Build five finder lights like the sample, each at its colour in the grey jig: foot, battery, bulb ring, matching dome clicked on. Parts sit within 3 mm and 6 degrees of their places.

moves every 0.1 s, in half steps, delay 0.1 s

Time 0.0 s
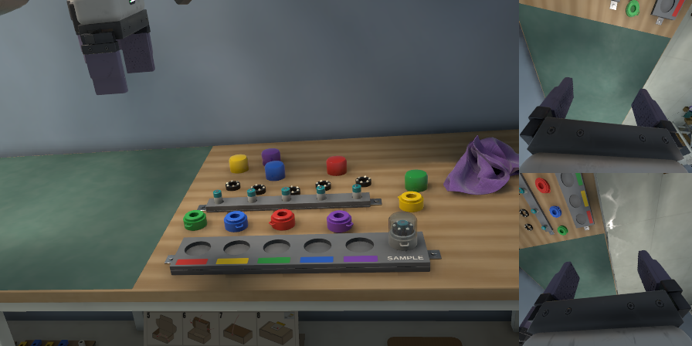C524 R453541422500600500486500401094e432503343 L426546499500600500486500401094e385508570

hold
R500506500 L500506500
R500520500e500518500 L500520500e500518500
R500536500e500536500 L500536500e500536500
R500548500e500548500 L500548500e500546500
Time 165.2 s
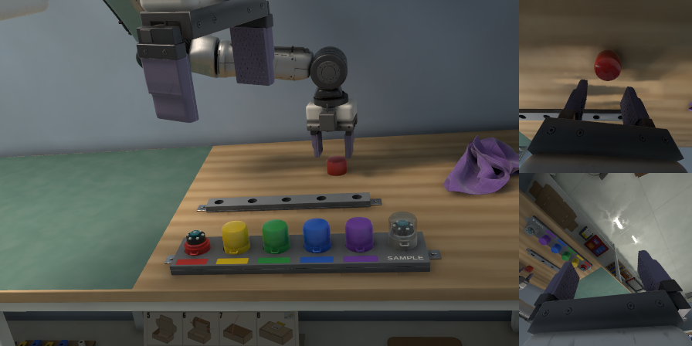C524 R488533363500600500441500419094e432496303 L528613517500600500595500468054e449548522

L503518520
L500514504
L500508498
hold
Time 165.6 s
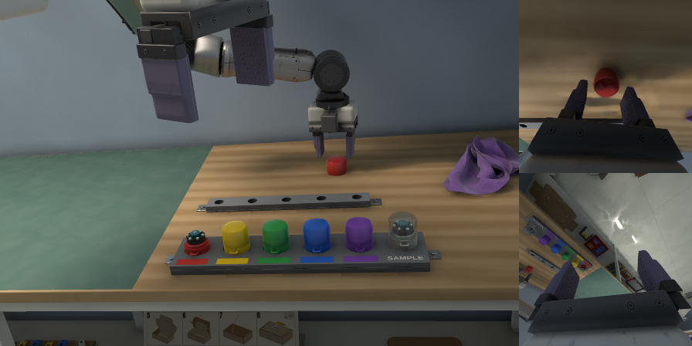C524 R488533363500600500441500419094e432496303 L529616521500600500595500468054e451547522

hold
hold
L500520502
L502536502
L502536500
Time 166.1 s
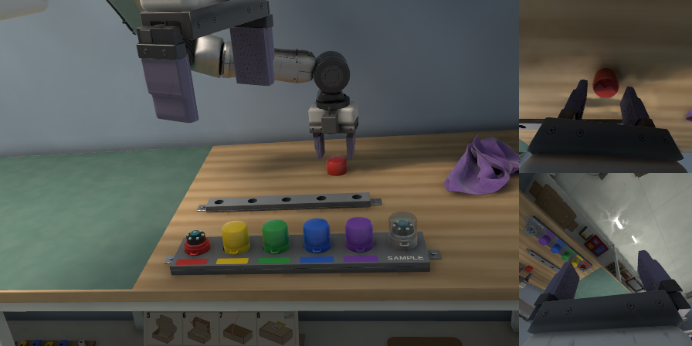C524 R488533363500600500441500419094e432496303 L529617522500600500595500468054e451547521

L502524500
L500512502
hold
hold
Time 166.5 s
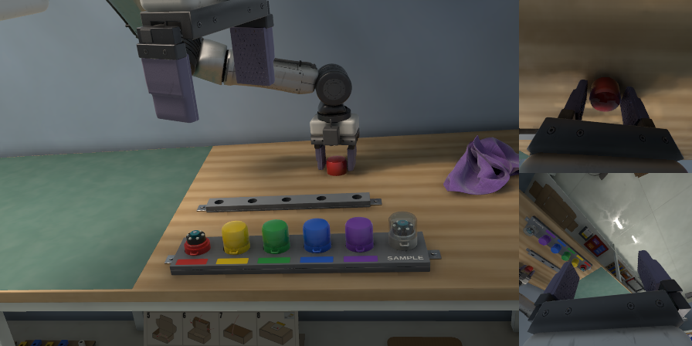C524 R488533363500600500441500419094e432496303 L529623522500600500595500468054e453549519

L500500500500500500480
hold
hold
hold
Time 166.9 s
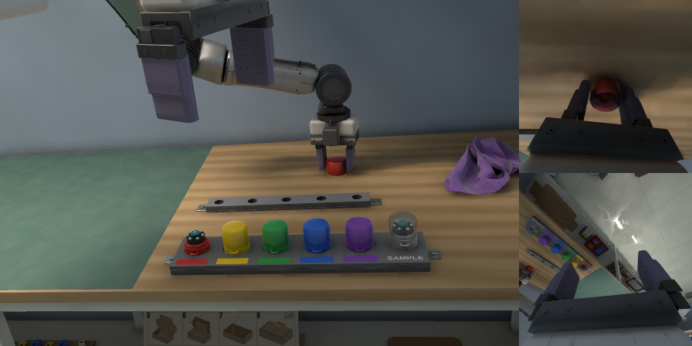C524 R488533363500600500441500419094e432496303 L529623522500600500595500468044e453549519

hold
hold
L500496498
L496482496
L489464489
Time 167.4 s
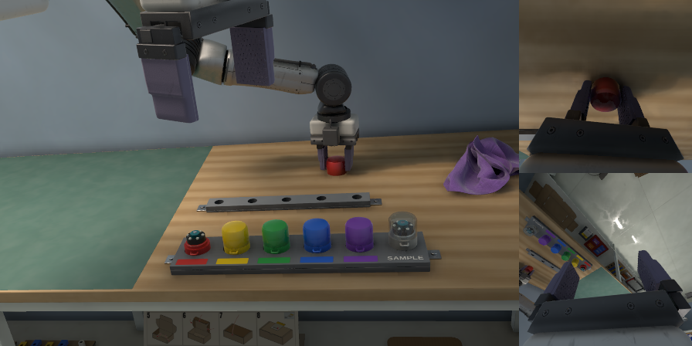C524 R488533363500600500441500419094e432496303 L529622522500600500595500468043e452549519

L472448470
L453442449
L436450432
L426460424
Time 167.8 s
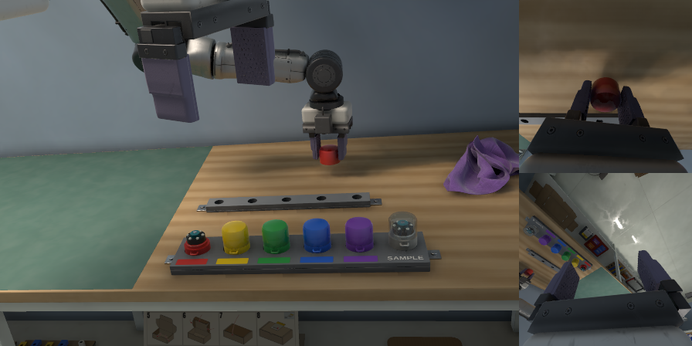C524 R488533363500600500441500419094e432496303 L524613516500600500595500468043e445548522

L422472420e432506498
L421480415e436508492
L419488415e437510484
L421494415e439512479
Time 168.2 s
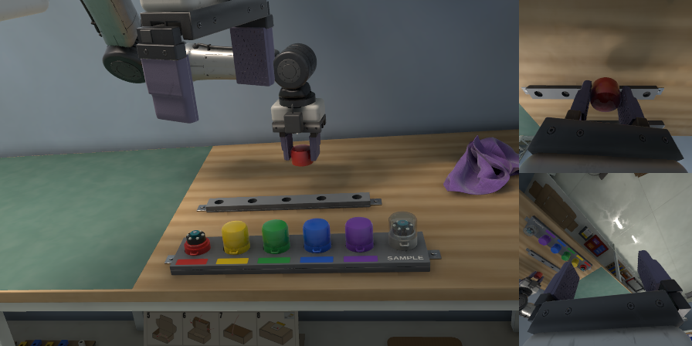C524 R488533363500600500441500419094e432496303 L506606497500600500595500468043e427550521

L421500415e441514475
L421502415
L421500415
L421500415
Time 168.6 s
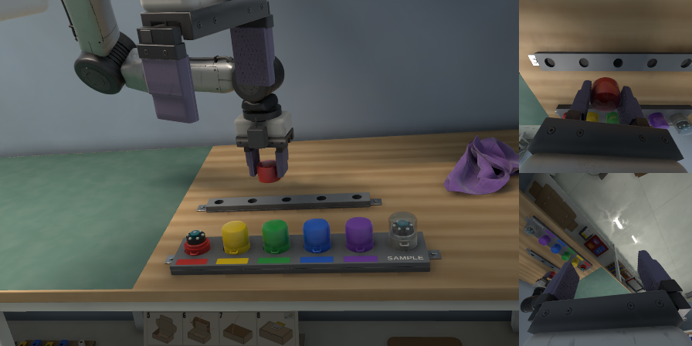C524 R488533363500600500441500419094e432496303 L491605482500600500595500468043e418552517

L421500415
L421500415e448508463
L423500416e450506463
L424502420e450506459
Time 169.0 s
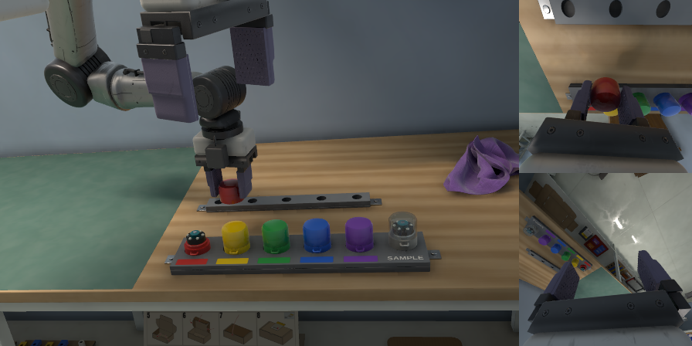C524 R488533363500600500441500419094e432496303 L474605464500600500595500468043e406554508

L438506434
L455512453
L477516477
L492518492
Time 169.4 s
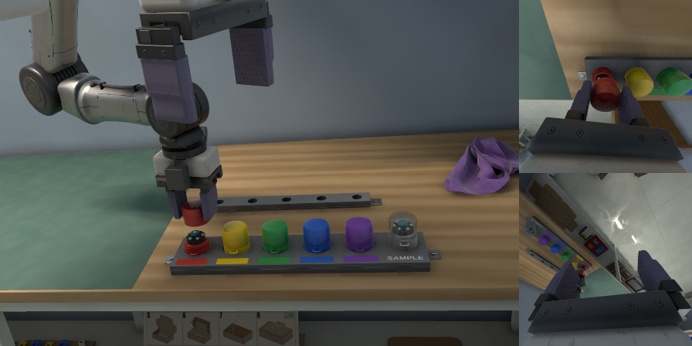C524 R488533363500600500441500419094e432496303 L461606450500600500595500468043e398555501

hold
hold
hold
hold
hold
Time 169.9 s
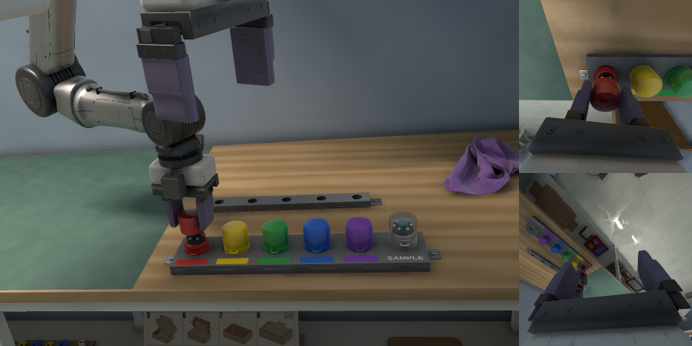C524 R488533363500600500441500419094e432496303 L460609449500600500595500468043e397556500

hold
L500516500
L502530502
L502532502
L500526500
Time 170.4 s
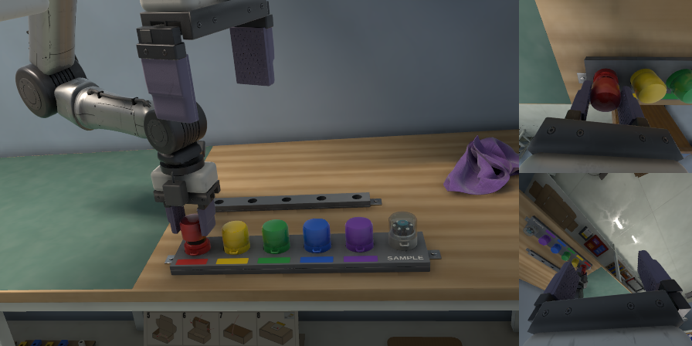C524 R488533363500600500441500419094e432496303 L461613449499600500595501468043e397556499

L500522500
L500520500
L500518500
L500522500
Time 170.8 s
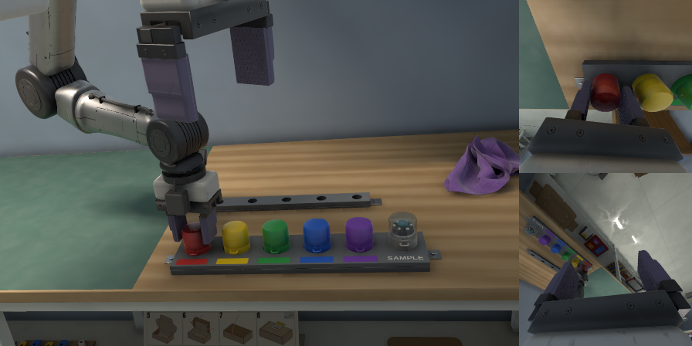C524 R488533363500600500441500419094e432496303 L461616449499600500595501468043e397556499

L500522500
L500520500e506502504
L500508500
L500494500
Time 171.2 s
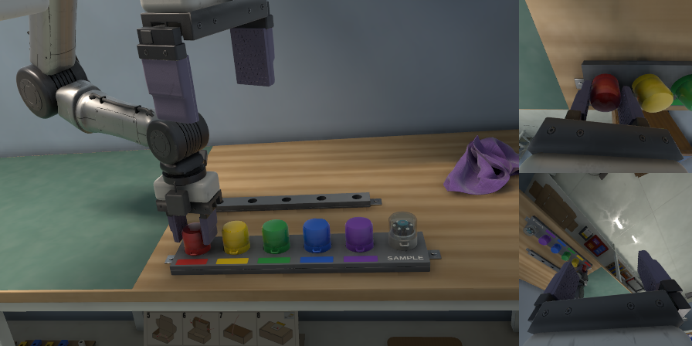C524 R488533363500600500441500419094e432496303 L461616449500600500595500468043e398556499

L500492500
L500492500
hold
L500496500
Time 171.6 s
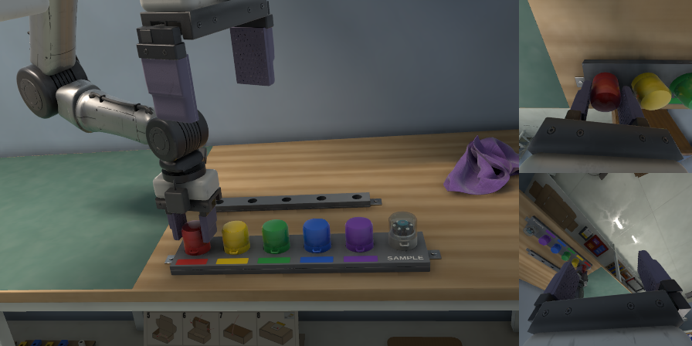C524 R488533363500600500441500419094e432496303 L461615449500600500595500468043e398556499

L500498500
hold
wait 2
L500506500
L500510500
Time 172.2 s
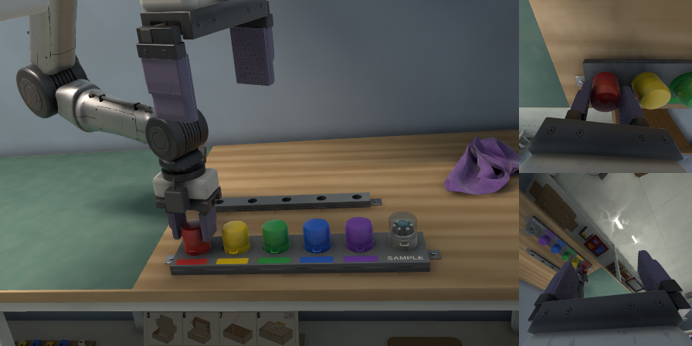C524 R488533363500600500441500419094e432496303 L461615449500600500595500468043e398556499

hold
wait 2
L500500500500500500511
hold
hold
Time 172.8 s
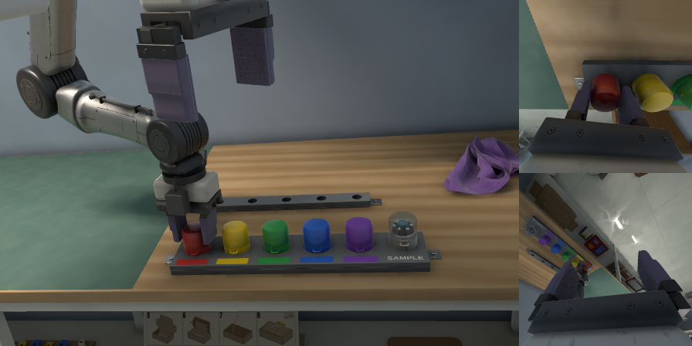C524 R488533363500600500441500419094e432496303 L461616449500600500595500468043e398556499

hold
hold
hold
L500492500
L500474500
